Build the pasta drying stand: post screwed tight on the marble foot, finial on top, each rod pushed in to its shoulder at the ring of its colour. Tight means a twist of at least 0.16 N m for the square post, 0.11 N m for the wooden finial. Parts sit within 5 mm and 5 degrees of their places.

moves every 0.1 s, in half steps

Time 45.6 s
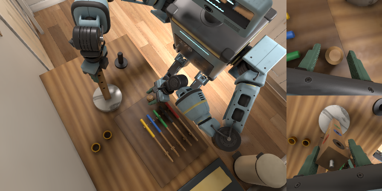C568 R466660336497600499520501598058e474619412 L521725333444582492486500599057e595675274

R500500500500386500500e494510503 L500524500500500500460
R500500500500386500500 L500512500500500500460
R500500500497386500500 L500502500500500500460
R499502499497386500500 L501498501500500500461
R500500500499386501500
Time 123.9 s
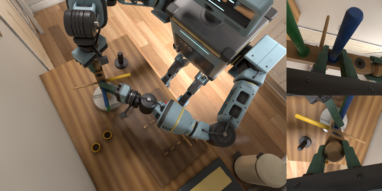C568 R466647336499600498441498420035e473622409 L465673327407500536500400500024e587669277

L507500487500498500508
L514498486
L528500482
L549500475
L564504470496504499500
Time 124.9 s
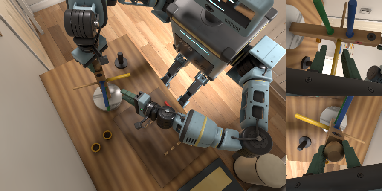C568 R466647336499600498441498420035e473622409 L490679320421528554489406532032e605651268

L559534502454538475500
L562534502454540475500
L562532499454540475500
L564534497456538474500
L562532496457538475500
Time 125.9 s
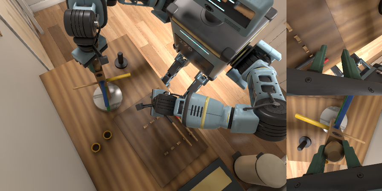C568 R466647336499600498441498420035e473622409 L524696318489594534509467594032e600616280

L562526490456538477500e476486519
L561524489456538477500e473490519
L559522488456538477500e471486525
L561522486456540477500e466494523
L559518485456540477500e464490529
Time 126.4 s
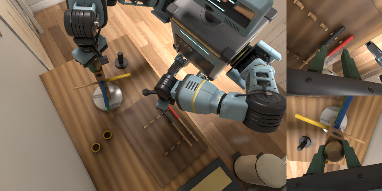C568 R466647336499600498441498420035e473622409 L541702315515598491540502592032e593613285

L556518485457538475500e460494530
L556518485456538477500e458500529
L555516486456538477500
L554516488457536475500
L544528492468530475500
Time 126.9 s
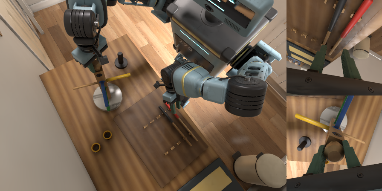C568 R466647336499600498441498420035e473622409 L555707311525581447571522567032e581611295

L532542495483524478500
L520548497497514480500
L510548501504504484500
L504530501505500491500
L501510501
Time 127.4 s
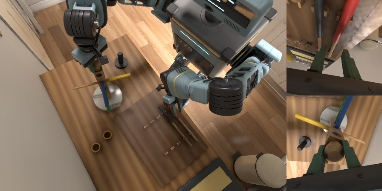C568 R466647336499600498441498420035e473622409 L559717311531576443579513560032e572620298

hold
hold
L499518499504500496500
L497536497505500491500
L499540499505500491500e484528499
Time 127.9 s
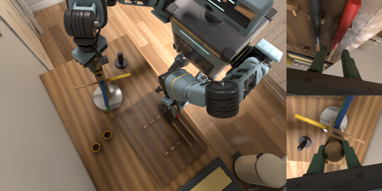C568 R466647336499600498441498419035e473622409 L559722310534576445579508560032e571623297

L499534499504500496500
L500528500501500499500e493526493
L501526501e494532489
hold
L500504500
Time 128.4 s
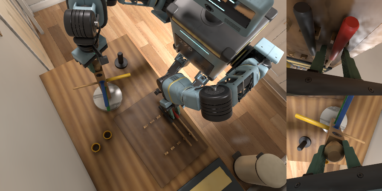C568 R466647336499600498441498419035e473622409 L559728310535576446580506560032e568630296

hold
L500502500500500500468
hold
hold
hold
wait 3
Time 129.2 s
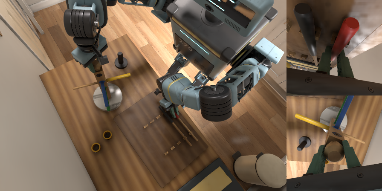C568 R466647336499600498441498419035e473622409 L558728310535576446580506560014e568630296

hold
L500472497496500507500
L496444496490502516500
L484424499488510519500
L472420506489522514500
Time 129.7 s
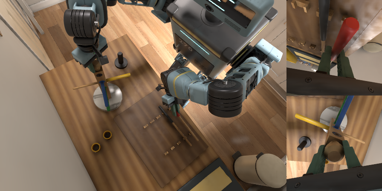C568 R466647336499600498441498419035e473622409 L557718310526576441581517557014e572621297

L454424514495540509500
L437432520499556504500e519444527
L428434525500564503500e522448524
L428434528500564503500e528468499
L431434531501564501500e534484480
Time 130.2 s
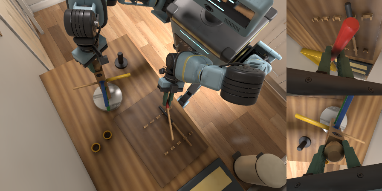C568 R466647336499600498441498419035e473622409 L539697317486576436597522505014e578608302

L437436534501564501500e535482481
L439434541501564504500e538476487
L444436549503564503500e535496472
L453436555501564501500e533504468
L457436556500564503500e534496477
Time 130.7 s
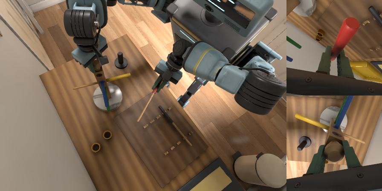C568 R466647336499600498441498419035e473622409 L524679329451575456583524449014e587605295

L462436563500564503500e534490485
L466434570501564501500e531492485
L469434573501564501500e527496484
L473438571501562501500e517502486
L474460564501550501500e498508493
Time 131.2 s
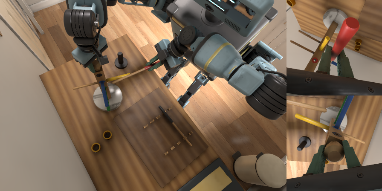C568 R466647336499600498441498419035e473622409 L515661348434574490541525412014e594603292

L474484556501536501500e483510503
L475508546501520501500
L479520536500508500500
L488516519
hold
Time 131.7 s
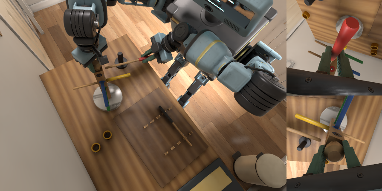C568 R466647336499600498441498419035e473622409 L510663357433574499529525408014e588605294

hold
hold
L503502489
L505504477
L505506472
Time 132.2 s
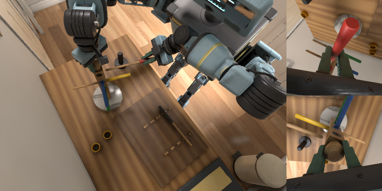C568 R466647336499600498441498419035e473622409 L511664354433574499529526408014e589606293

L504506473
L500504483
L498502493500500500500
L496500499
L493500499
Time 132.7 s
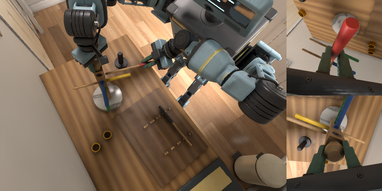C568 R466647336499600498441498419035e473622409 L510665350433574499529526408014e591608290

L491500497
L491500497
L491500497
L493500499
hold
L497498500
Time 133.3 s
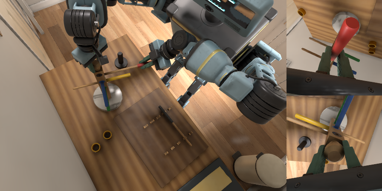C568 R466647336499600498441498419035e473622409 L508665350433574499529525408014e590609290

hold
hold
L474500492
L450500485
L435500479e476512508
